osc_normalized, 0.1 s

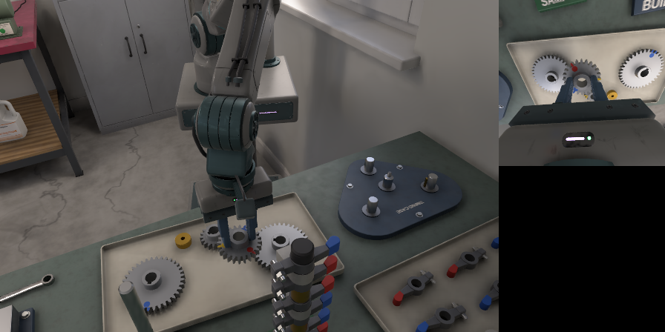R 679 37 95, 1 0 -100, 28 -96 1, 34. Camera 1106 62 584, -78 0 -62, 5 100 -6

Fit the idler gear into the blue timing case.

[-0.084, 0.157, 0.003, 0.006, 0.002, -0.222, 0.58]
